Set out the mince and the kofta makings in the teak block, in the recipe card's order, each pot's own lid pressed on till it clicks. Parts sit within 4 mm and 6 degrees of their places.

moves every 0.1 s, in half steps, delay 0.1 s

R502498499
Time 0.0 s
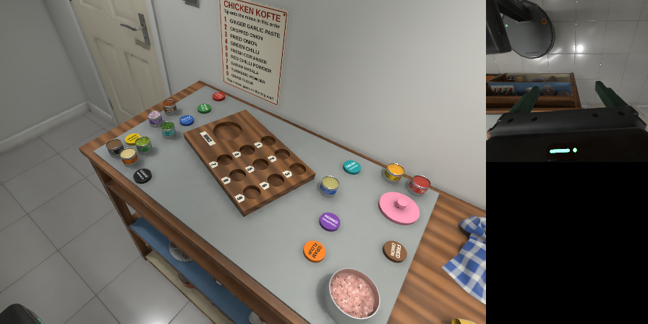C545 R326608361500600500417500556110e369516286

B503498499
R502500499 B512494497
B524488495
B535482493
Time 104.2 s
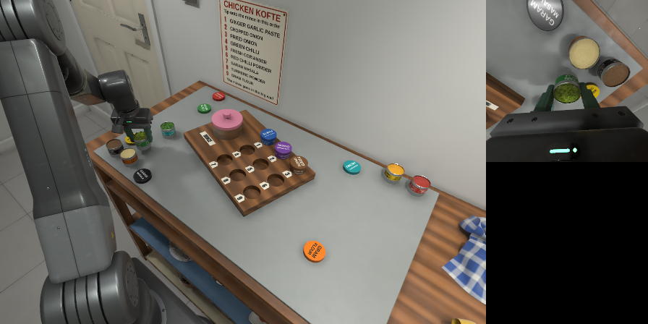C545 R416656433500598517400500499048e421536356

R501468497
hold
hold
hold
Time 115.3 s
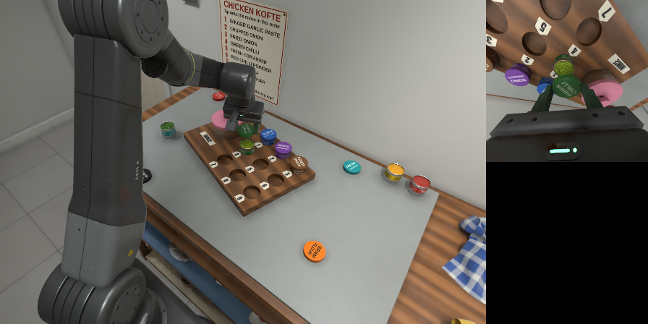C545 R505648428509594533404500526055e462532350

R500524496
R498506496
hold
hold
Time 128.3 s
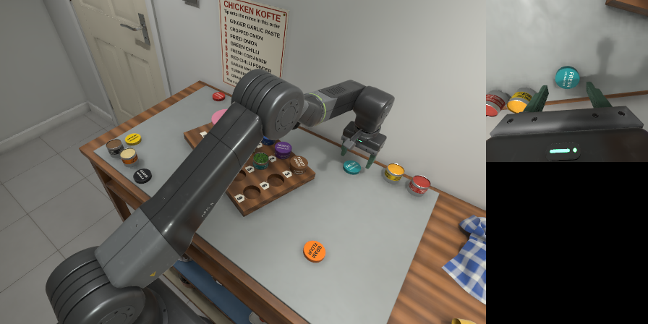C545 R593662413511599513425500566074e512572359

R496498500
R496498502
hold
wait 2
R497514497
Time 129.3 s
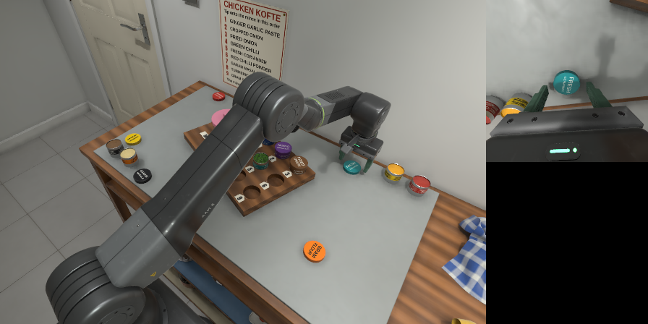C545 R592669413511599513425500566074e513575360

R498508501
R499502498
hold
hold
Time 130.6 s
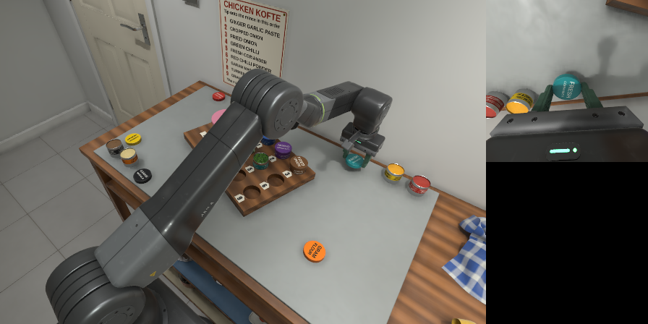C545 R592662413512598513425500566055e512572359

hold
hold
R491480500
R476464500500498500500
R445454498500492500500
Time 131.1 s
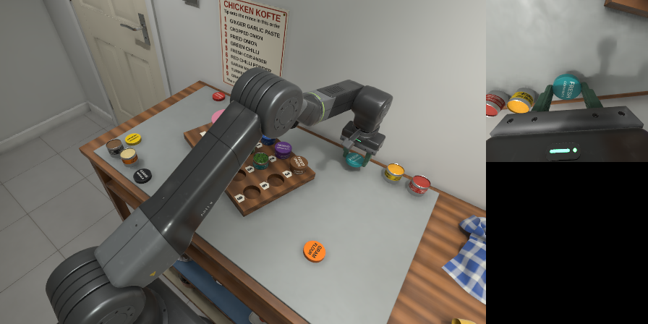C545 R591660413512598513425500566055e510569358

R415456496500488500500
R395464496500488500500
R390478494500488500500
R388488495501486502500
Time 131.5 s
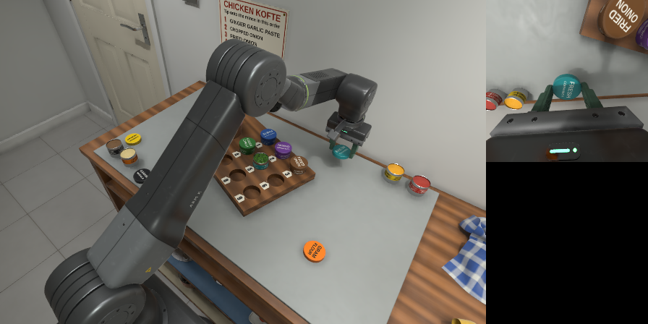C545 R570652413511598514419501559055e497552355

R388492495499486503500
R388492495498486501500
R386494496500486500500
R386494496500486500500
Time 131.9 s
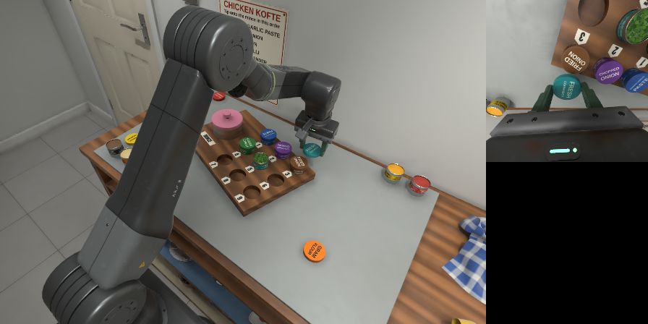C545 R549650412509598515414501551055e484541351

R388496493499486503500
R390498494499486503500
R397502495500486500500
R419506494500488500500
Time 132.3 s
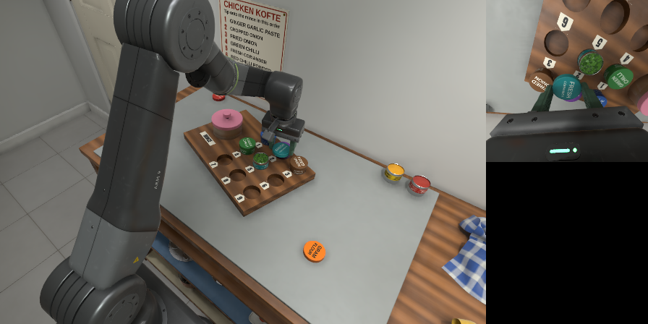C545 R523650412508598516409501541055e471534348

R446510496
R472508497501498502500
hold
hold
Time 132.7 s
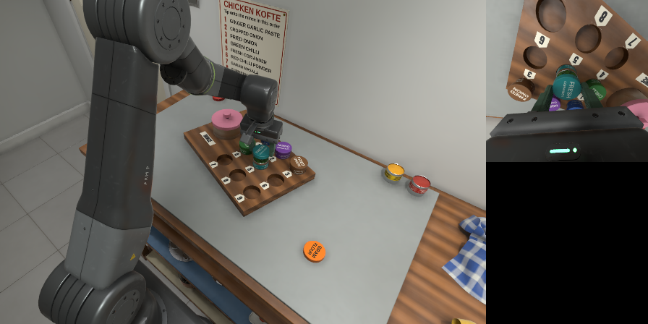C545 R516652411507599516407500538055e468532348

hold
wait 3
R501500497
hold
hold
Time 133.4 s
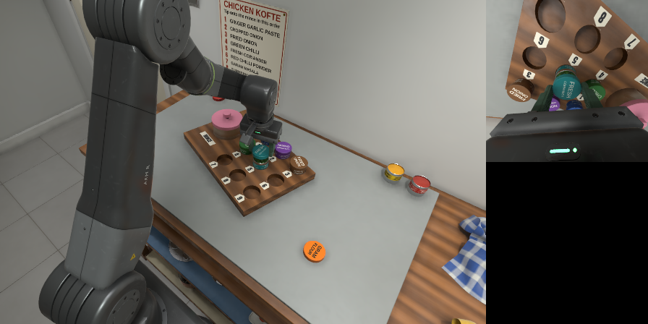C545 R516652411506599516407500538055e468532348

hold
R499510498
R499524498
R499528498
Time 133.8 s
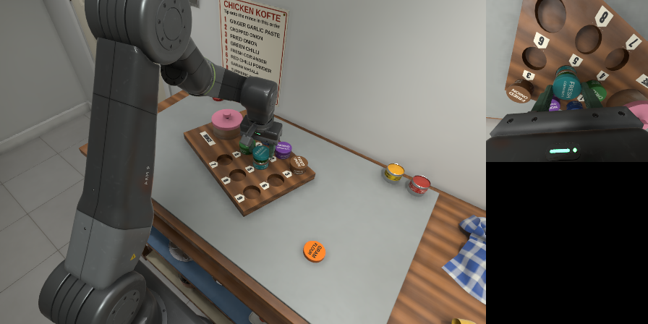C545 R516655411506599516407500538055e469533349

R499526498
R499524498
R499520498
R499514498
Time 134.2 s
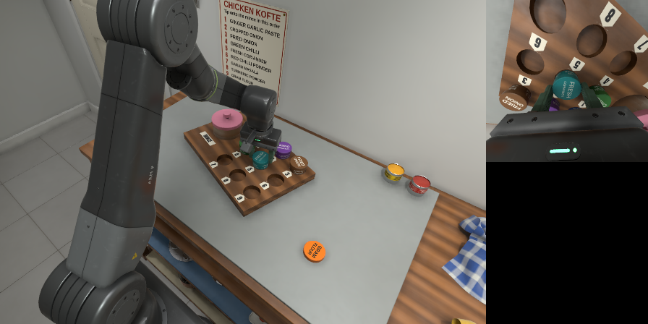C545 R516659411507598516407500538055e470535352

R499510498
R499500498
R499490498
R499488498
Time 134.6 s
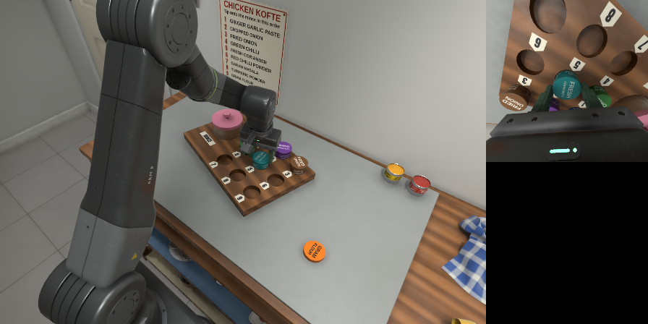C545 R516658411506599516407500538055e470535351

hold
R499494498
hold
hold
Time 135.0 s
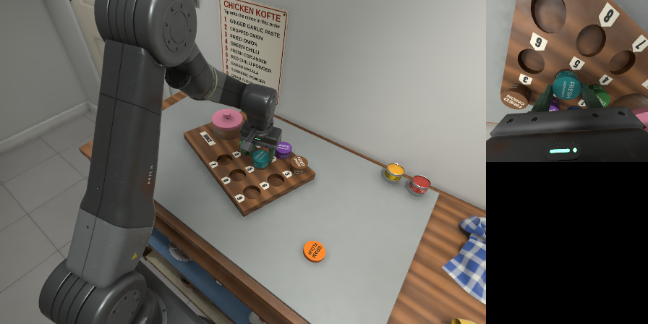C545 R516657411506599516407500538055e470535351

hold
R499504498
R499510498500500500515
R499510498
R499502498
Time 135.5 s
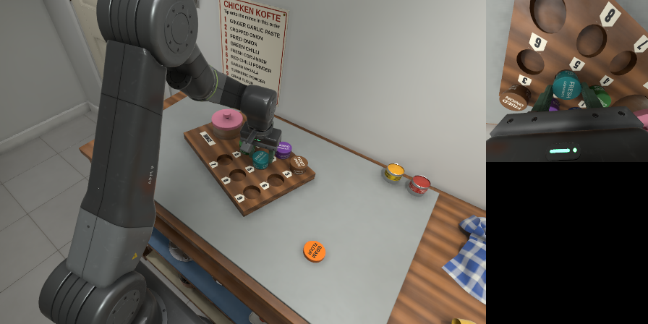C545 R516659411506599516407500538069e470535352

hold
hold
hold
R501478497
R507456497
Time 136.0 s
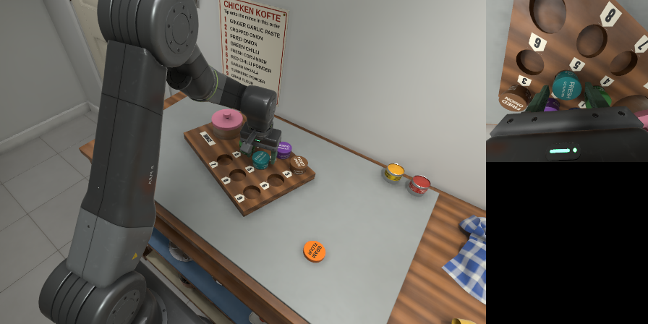C545 R516658411506599516407500538070e470535351

R534440492504508498503
R563438490505516498500
R589450484507524497500
R604470482507528495495
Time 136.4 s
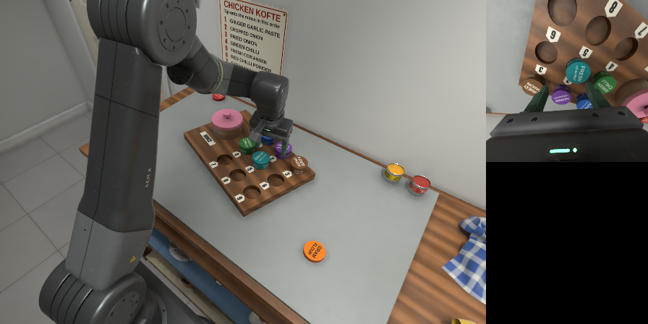C545 R528646409510598519412500547073e472532345

R612488481507528495500
R612496481508528494500
R614498480508530494505
R614500480508530492500
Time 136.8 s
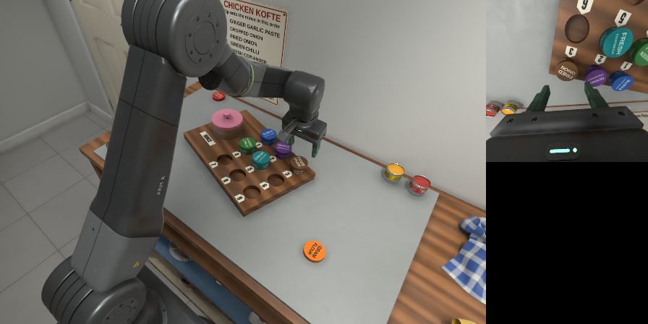C545 R552644405517596521424500565068e483536344

R612502481507528490500
R611502479507528490500
R611502479508530492500
R613502478507530490500
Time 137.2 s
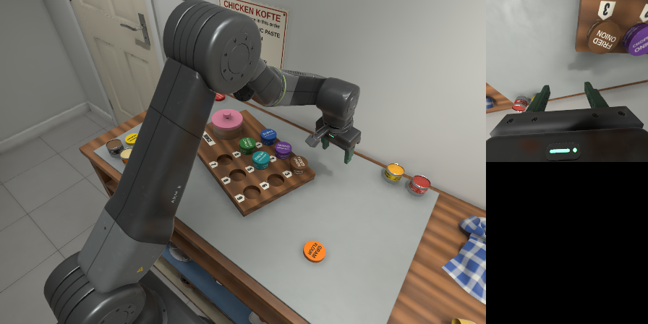C545 R577645401527594521440500580068e494543345

R611500479505528491500
R611500479505528491500
R611500479504530489500
R611502479504530489500
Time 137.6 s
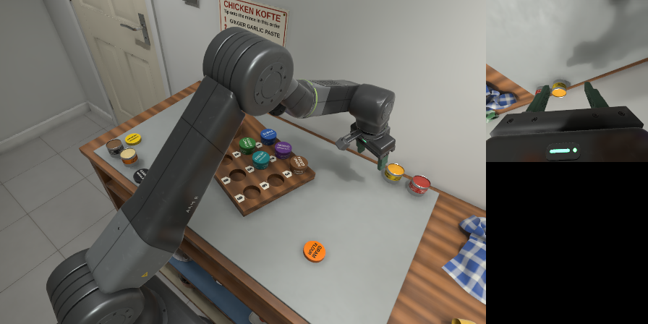C545 R604646396538591516461500592068e506553346

R611502479504528489500
R611506479504528489500
R608512478502528490500
R600518480502526490500
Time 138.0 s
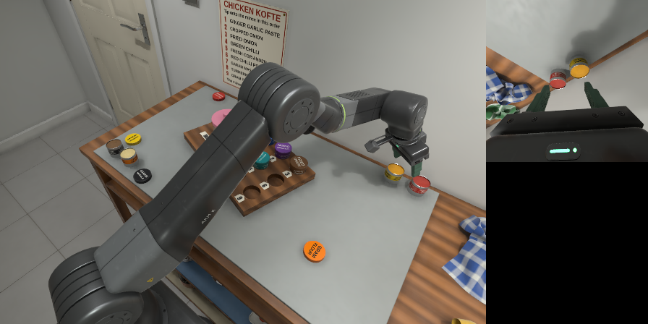C545 R625647392545589510478500598068e519569348

R574526485500520491500
R542526492499512494500
R516516497
R502504499501502497500
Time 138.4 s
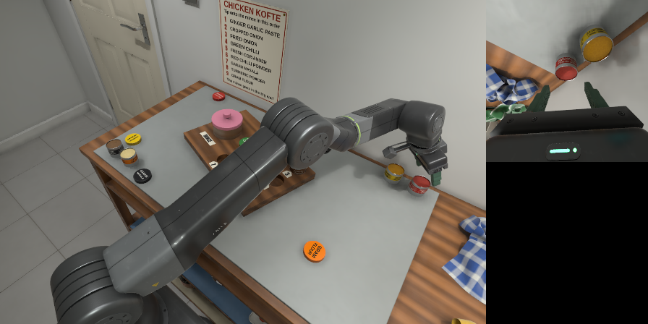C545 R637653390549587505488500599068e525582349

hold
hold
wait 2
R496496500
hold
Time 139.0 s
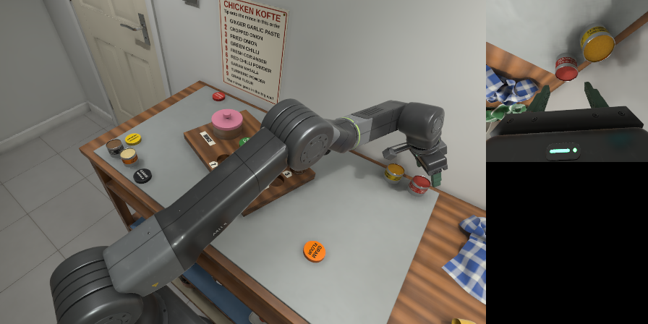C545 R637653390550587505489500599068e525582349

R496496502
hold
hold
hold
R497510497
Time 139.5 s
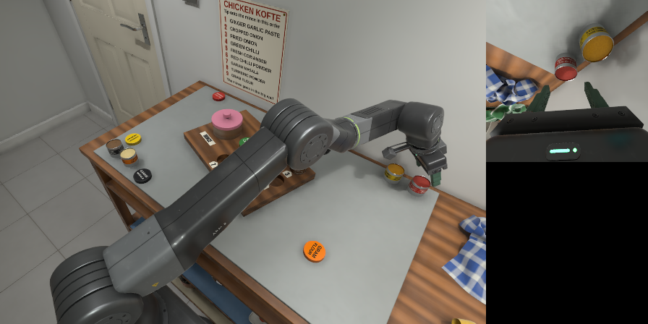C545 R636653390550587506489500599068e525582350

R497524497
R497538499
R497542499
R496538500
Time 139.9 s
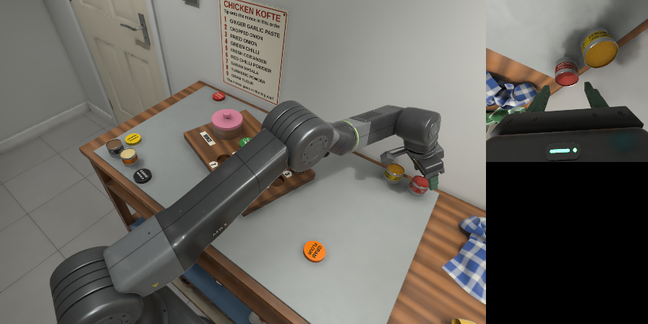C545 R636659390550587506489500599068e526585350

R496528500500500500469
R498514501
R497506499
hold
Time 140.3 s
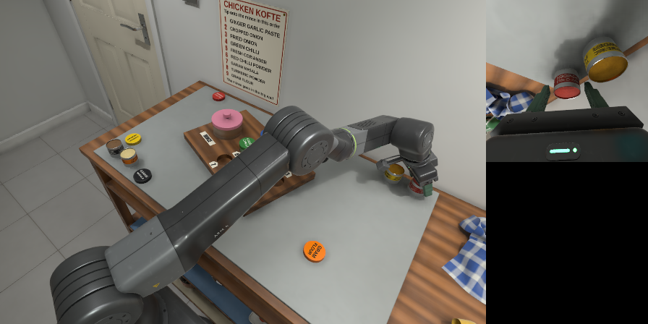C545 R636664390550587506489500599051e526587350

hold
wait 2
R497496499
R497488499
R497470499
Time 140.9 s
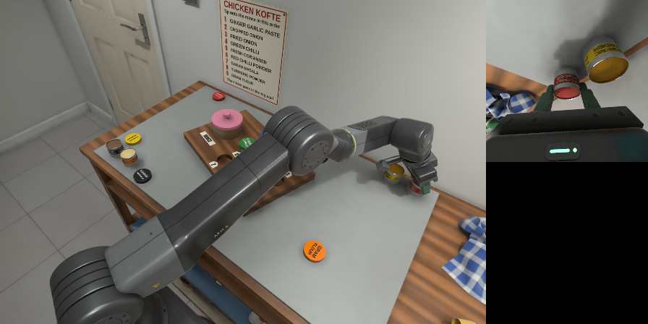C545 R636664390549587505489500599049e526586350

R498452501
R498444501
R497450499
R497466499
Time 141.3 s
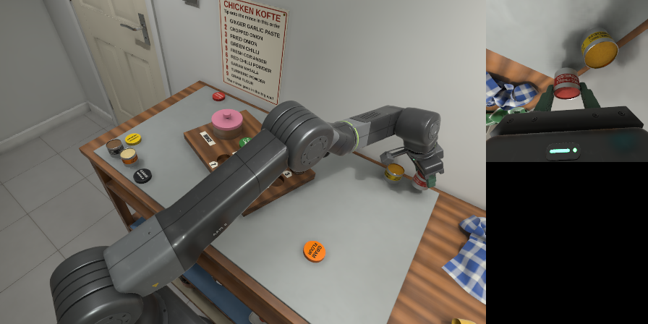C545 R636654390550587506489500599049e525582350

hold
hold
hold
R485482500500496500500
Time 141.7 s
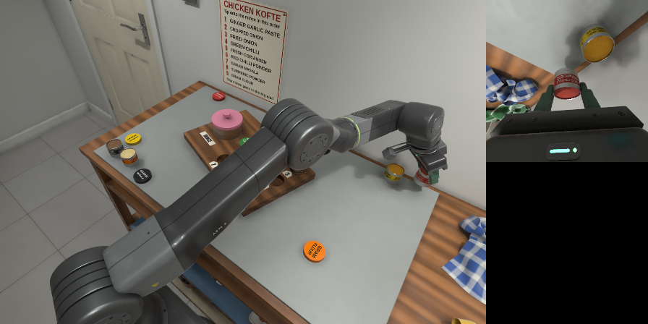C545 R636653390549587506489500599049e525582349

R470468500500492500500
R438462503500482500500
R409470503500474500500
R392474504500470500500
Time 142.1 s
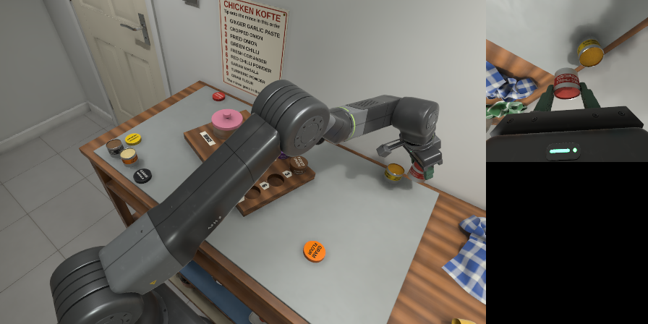C545 R625647390549587512477500597049e517565346

R389484506500468500500
R389492506500468500500
R388494504498468501500
R388494504498468501500
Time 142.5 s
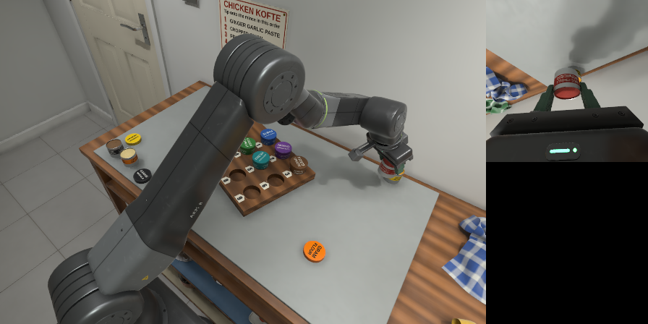C545 R602645392545586522455501589049e503548342

R388494504501468502500
R388494504501468502500
R388494504501468502500
R386496505498468501500
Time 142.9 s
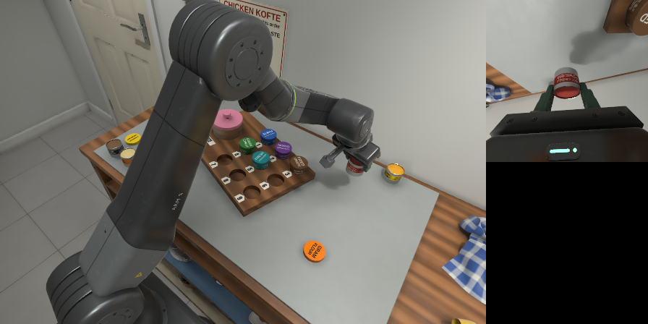C545 R575644393537586534433500574049e491536338

R388496504498468501500
R388494504500468500500
R388496504501468502500
R388500504501466502500
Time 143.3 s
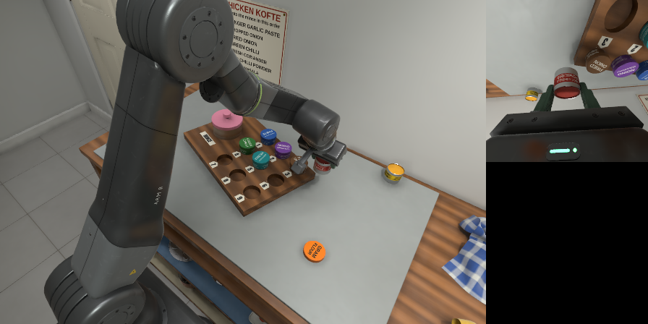C545 R551643394529586541417500556049e480529333

R388506504501466502500
R392518504500468500500
R402530502498472501500
R433536501499482503500
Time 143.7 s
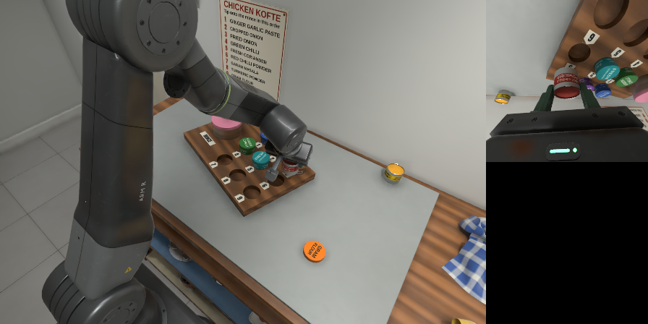C545 R532647395520587546408501539049e472525331

R465536500501490502500
R487522499
hold
R499498498
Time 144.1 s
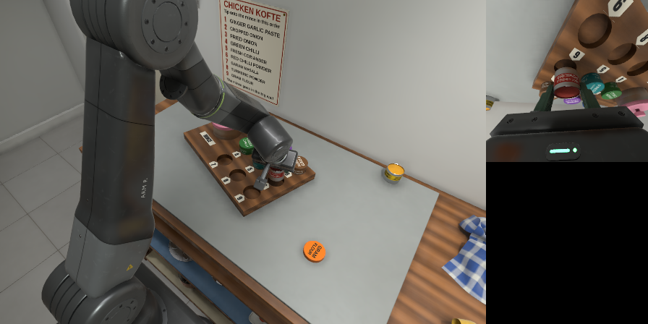C545 R527652395517587547406500535049e473526334

hold
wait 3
R499500498
hold
hold
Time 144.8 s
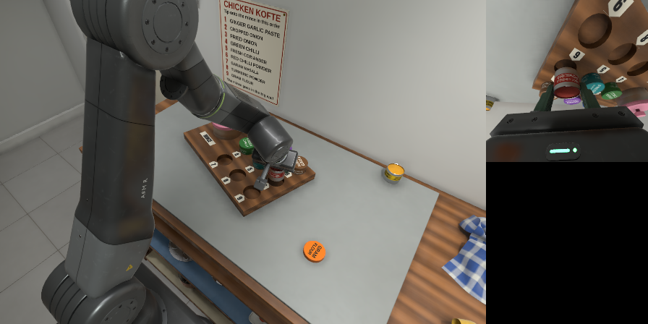C545 R527653395517587547406500535049e473526334

hold
R498510496
R500524496
R501530497
R499526498
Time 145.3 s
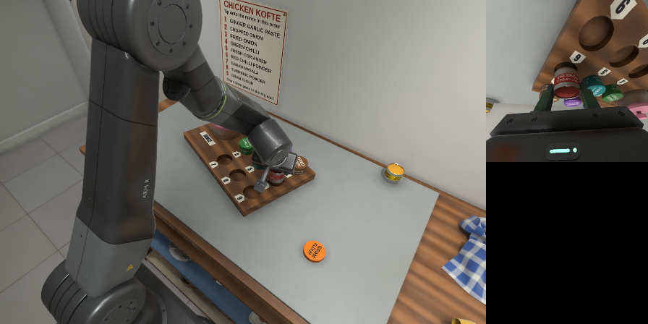C545 R527657395517587547406500535049e475528336

R499524498
R499522498500500500514
R499514498
hold
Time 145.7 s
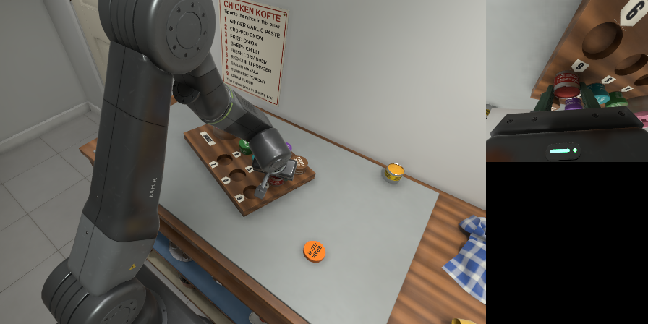C545 R528661395517587547406500535049e478531339

hold
R497498499
hold
hold
hold
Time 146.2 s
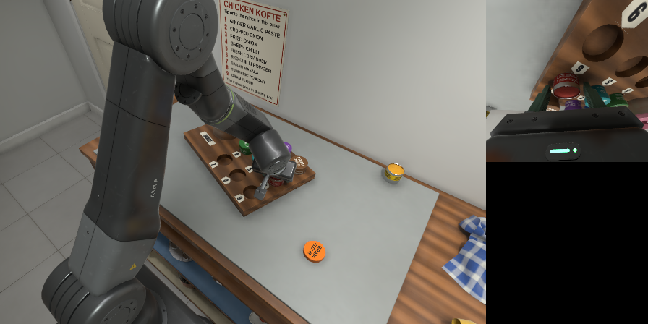C545 R527662395517587547406500535063e478530339

R499482498
R499464498
R497438497
R497420497
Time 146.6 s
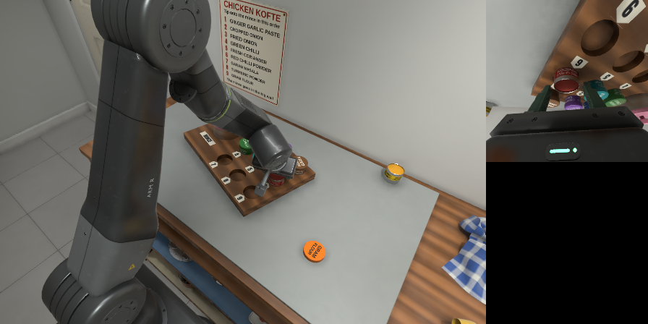C545 R527654395517587547406500535063e474527335

R490414487
R483424477
R479448472
R478474475
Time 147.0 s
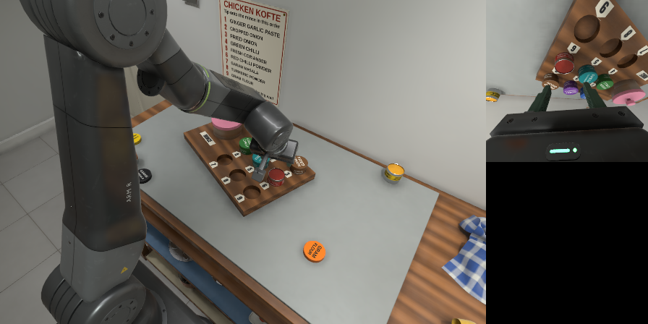C545 R524639391517587547406500535063e465520323

R486492484
R495498493
hold
hold
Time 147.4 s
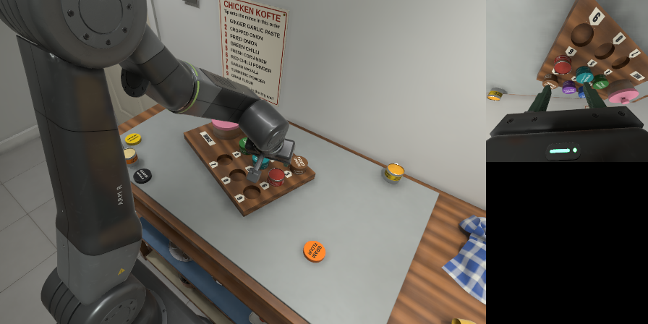C545 R523638389517587547406500535063e463519321

B500501500
B500510500
B500525499
B500538498
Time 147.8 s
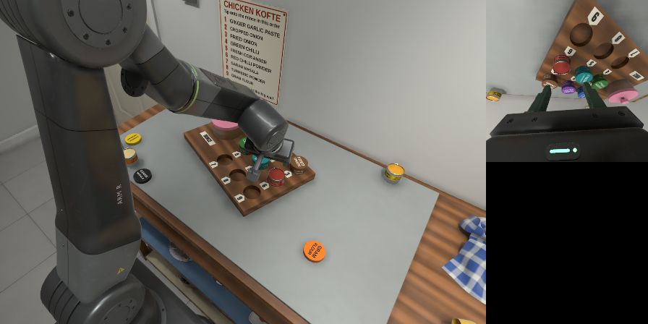C545 R518638392517587547406500535063e459519324

B500543498
B500537499
B500522499
hold
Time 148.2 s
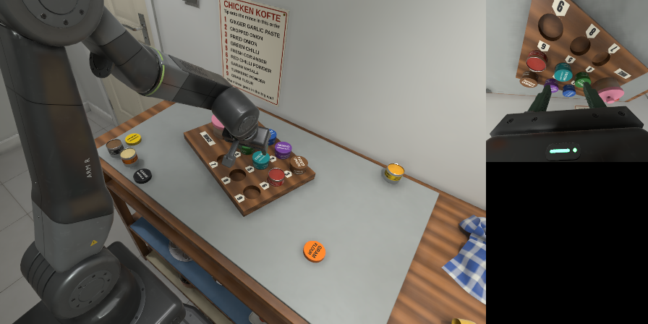C545 R507638401518587546406500535063e448519333

hold
hold
hold
hold
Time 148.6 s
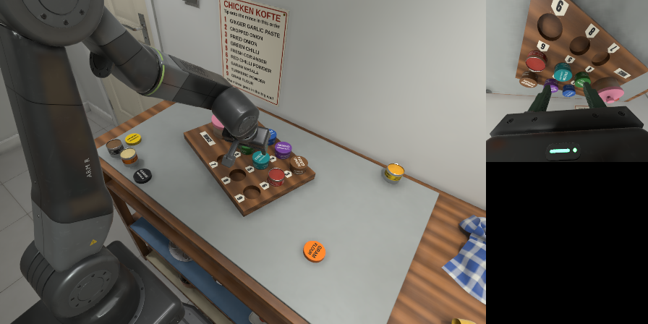C545 R508638400517587547406500535063e448519333

hold
hold
R496482511
R492468526500500500511
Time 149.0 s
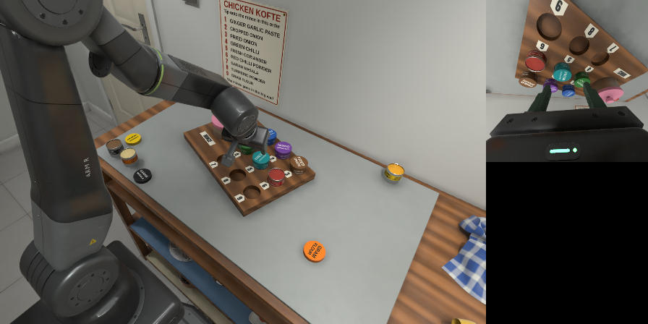C545 R508637401517587547406500535063e448519333

R482470558500498500500
R473484588500496500500
R468498606500496500500
R467508609500496500500
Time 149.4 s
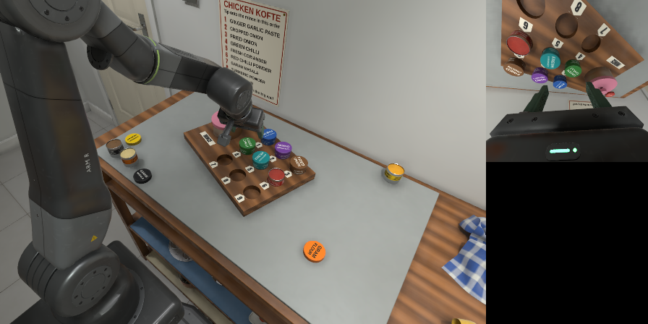C545 R503634421516587547406500533074e446521339

R466514607
R468518606502496499500
R468518606
R468518606503496501500
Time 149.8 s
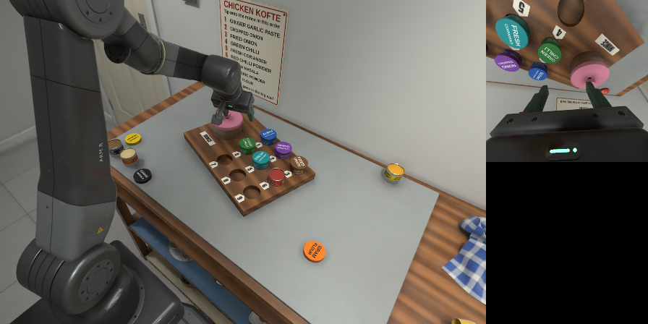C545 R497637441516587547405500531074e447528355

R468518606503496501500
R468518606502496499500
R467518604500496500500
R469518603500496500500
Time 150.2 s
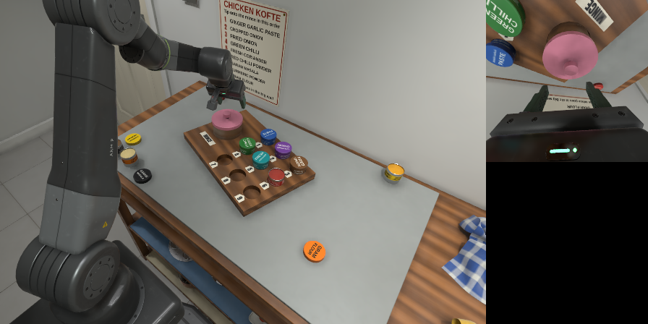C545 R490641465514587547404500528074e446537370

R470518605502496499500
R468518606502496499500
R467518604503496501500
R469518603503496501500
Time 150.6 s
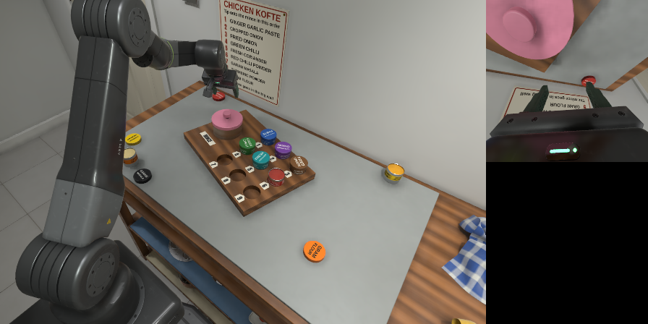C545 R484646488513587548403500526074e444551385

R471522603502496499500
R471528603502496499500
R471538598
R474548586501496502500
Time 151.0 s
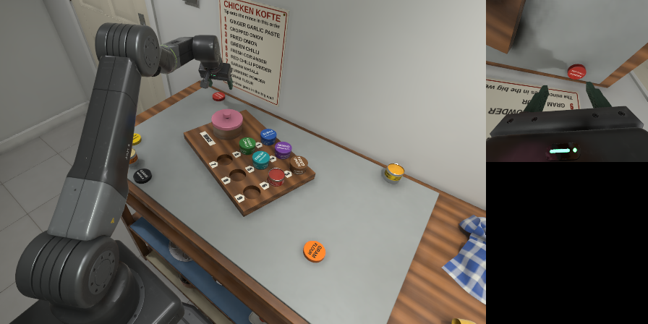C545 R477654513512587548403500523074e441571399

R484550557
R493542529502498499500
R497520508
hold
